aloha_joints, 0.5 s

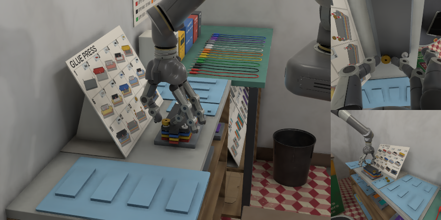R joints -79 58 -64 120 53 64 128, 468 208 84, 0 0 -100, -99 -14 0, 25, tips 0 -26 175, 30 95 176, 0 23 177, -30 95 176. Torso joints 854. Base. Camera -162 1225 616, 49 -78 -39, -85 -52 -1
[-1.380, 1.018, -1.124, 2.095, 0.933, 1.109, 2.227, 0.17, 0.000, -0.026, 0.175, 0.030, 0.095, 0.176, 0.000, 0.023, 0.177, -0.030, 0.095, 0.176, 0.854, 0.000, 0.000, 0.000]

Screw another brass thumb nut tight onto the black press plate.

[-1.260, 0.804, -0.949, 2.099, 0.751, 0.904, 1.339, 0.19, 0.000, -0.027, 0.176, 0.030, 0.116, 0.164, 0.000, 0.025, 0.177, -0.030, 0.116, 0.164, 0.853, 0.000, 0.000, 0.000]
